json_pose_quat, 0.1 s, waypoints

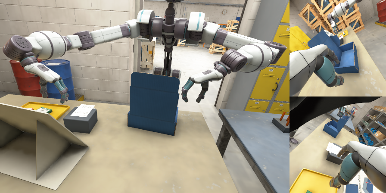R 832 -423 141, 0 0 -100, -1 100 0, 95, tips 21 1 153, 30 116 155, 6 116 154. L 628 232 164, 9 -16 -98, -45 87 -18, 56, tips 21 -20 153, 30 -96 155, 6 -96 155. Base. Camera 1364 175 498, -87 -23 -44, -28 96 6
{"right": {"position": [0.832, -0.423, 0.141], "rotation": [0.001, -0.007, 1.000, 0.001], "gripper": 0.095, "thumb": [0.021, 0.001, 0.153], "index": [0.030, 0.116, 0.155], "middle": [0.006, 0.116, 0.154]}, "left": {"position": [0.628, 0.232, 0.164], "rotation": [0.027, -0.238, 0.967, -0.089], "gripper": 0.056, "thumb": [0.021, -0.020, 0.153], "index": [0.030, -0.096, 0.155], "middle": [0.006, -0.096, 0.155]}, "base": [0.000, 0.000, 0.000]}

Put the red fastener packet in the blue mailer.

{"right": {"rotation": [0.000, -0.007, 1.000, 0.001], "thumb": [0.021, 0.000, 0.153], "middle": [0.006, 0.117, 0.154]}, "left": {"position": [0.620, 0.256, 0.164], "rotation": [0.025, -0.239, 0.967, -0.087], "index": [0.030, -0.097, 0.155]}, "base": [0.008, -0.021, 0.000]}
